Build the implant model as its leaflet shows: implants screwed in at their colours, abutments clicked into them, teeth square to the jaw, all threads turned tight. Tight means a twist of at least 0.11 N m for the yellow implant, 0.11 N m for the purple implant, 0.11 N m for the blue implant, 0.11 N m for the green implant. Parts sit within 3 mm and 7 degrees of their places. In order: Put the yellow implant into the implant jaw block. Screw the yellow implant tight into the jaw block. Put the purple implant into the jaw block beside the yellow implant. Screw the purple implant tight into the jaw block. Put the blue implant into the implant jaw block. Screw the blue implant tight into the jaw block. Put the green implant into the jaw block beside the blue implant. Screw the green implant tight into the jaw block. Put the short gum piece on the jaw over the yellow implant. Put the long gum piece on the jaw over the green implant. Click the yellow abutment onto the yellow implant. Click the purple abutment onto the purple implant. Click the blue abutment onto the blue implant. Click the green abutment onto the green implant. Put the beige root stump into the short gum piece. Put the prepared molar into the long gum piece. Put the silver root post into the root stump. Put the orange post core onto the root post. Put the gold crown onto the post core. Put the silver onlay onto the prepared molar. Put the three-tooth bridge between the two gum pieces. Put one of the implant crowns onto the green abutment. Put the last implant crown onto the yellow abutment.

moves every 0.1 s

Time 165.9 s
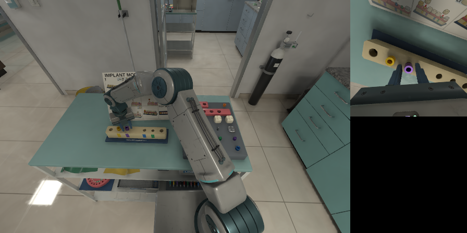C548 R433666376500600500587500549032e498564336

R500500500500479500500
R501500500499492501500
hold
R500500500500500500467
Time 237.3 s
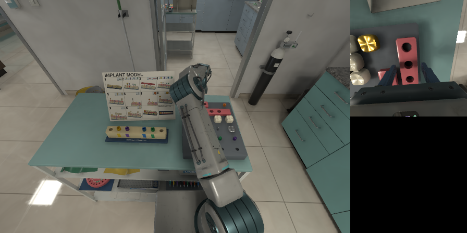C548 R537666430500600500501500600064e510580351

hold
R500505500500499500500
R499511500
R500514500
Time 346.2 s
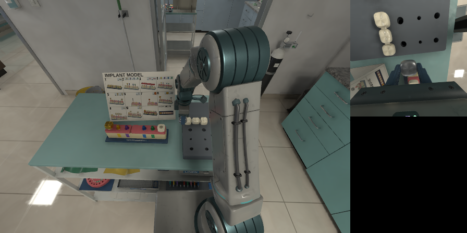C548 R507648376500600501496501400041e522532311

R440501498
R443502498
R455506498
R468509498
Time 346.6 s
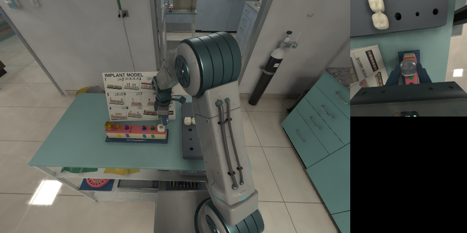C548 R485649375500600500497500400041e513535313

R483508500
hold
hold
hold
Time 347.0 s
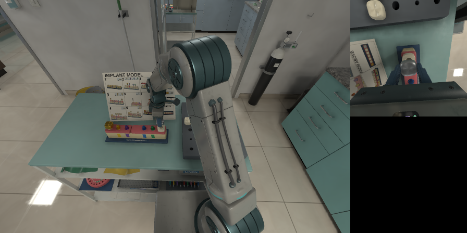C548 R481651375500600500497500400041e511537314

hold
R501507499
R502515499
R502520499
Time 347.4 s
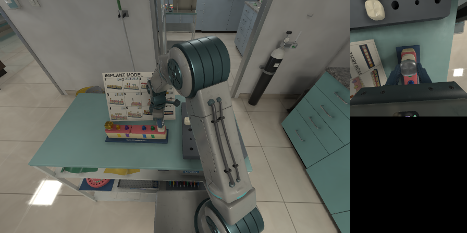C548 R481652375500600500497500400041e510538315

R501518500
R500514499
R500510500
R500505500
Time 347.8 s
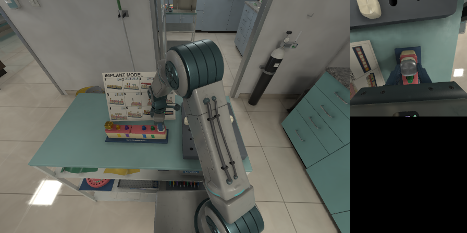C548 R481659375500600500497500400041e509540318

hold
hold
R500501500500500499513
hold
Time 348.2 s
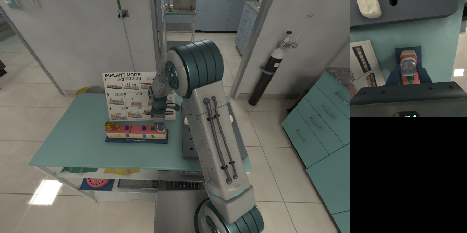C548 R481660375500600500497500400041e509540318

R500501500
hold
hold
hold
R502488501
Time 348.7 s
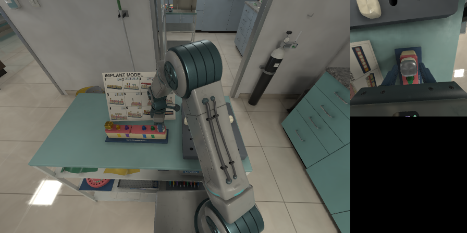C548 R481660375501600500497500400054e509540318

R507478503
R522477508500500501500
R538486514
R549494519e520497504
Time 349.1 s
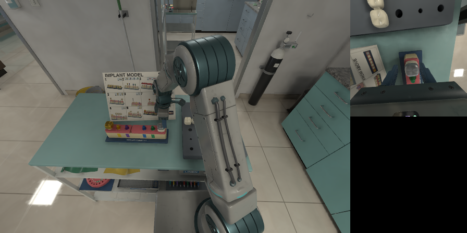C548 R487653377500600500497500400054e515537316

R551498520500499500496
R551499519
R552500519
R552501519
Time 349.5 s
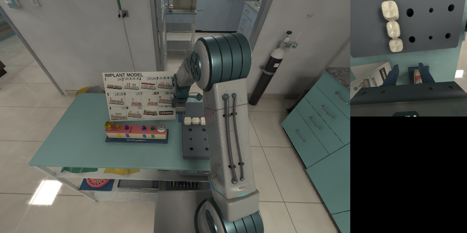C548 R507652385500600500498500400050e523537319

R550504518500499500500
R545510517
R539518515
R525524510
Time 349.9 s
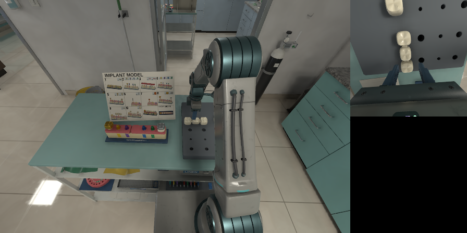C548 R528656393500600500499500400050e531541325

R513525505
R504516501
hold
R500500500
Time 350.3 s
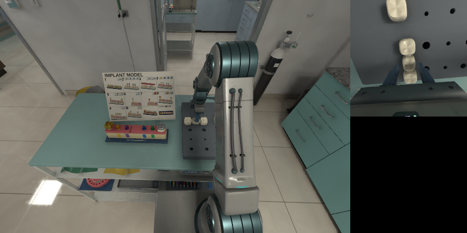C548 R532662394500600500499500400050e532544329

hold
hold
R500508499
R499516499500499500500
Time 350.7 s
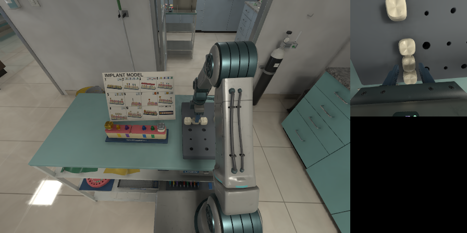C548 R532664394500600500499500400050e532544330

R499521500
R500518501
R501512500
hold
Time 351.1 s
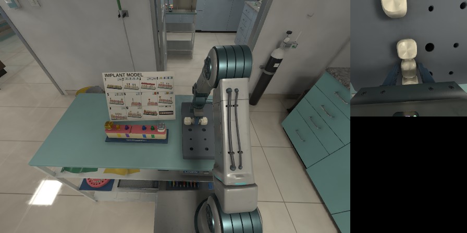C548 R531671394500600500500500400050e532548334

R500501500
hold
R500500500500500500460
R500500500500500500460
R500500500500500500460
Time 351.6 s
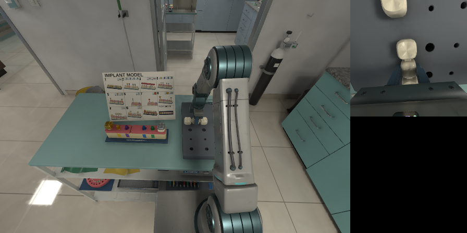C548 R531671394500600500500500400036e532548334

R500500500500500500490
R500500500500500500490
R500500500500500500490
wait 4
R500487500
R499472499e497486485
R494456499e495479477
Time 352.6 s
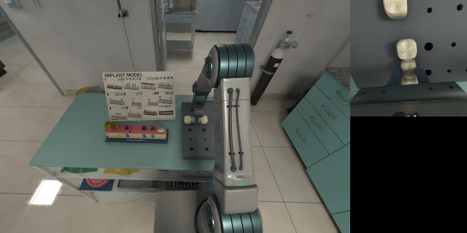C548 R531666394500600500500500400036e532545331

R486451497e493478474
R472458495e488481476
R458471491500501500500
R447485489
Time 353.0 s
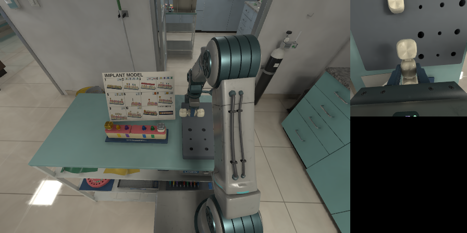C548 R521650392500600500500500400036e527538322

R444494488
R444499488
R443500488
R442500488
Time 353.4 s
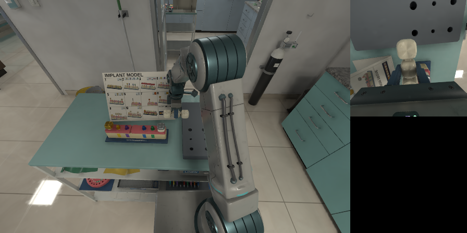C548 R499649387500600500499500400036e518538319

R442499488
R443499488500501500500
R443500488
R443500488
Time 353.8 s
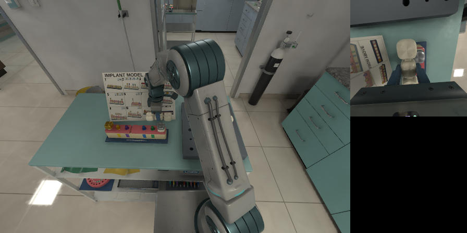C548 R478649383500600500498500400036e508540318

R443500488e471511496
R444501488
R447502489
R458506491500501500500
